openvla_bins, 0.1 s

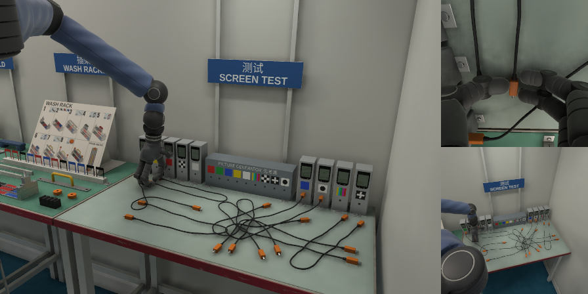R -270 140 1330, -11 92 38, -49 29 -83, 12, tips 0 -18 159, 15 16 160, -15 16 160. Base. Camera 543, 2 -95 -30

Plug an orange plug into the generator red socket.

126 129 126 126 128 129 8 128 128 128 128 127 128 128 127 128 128 128 128
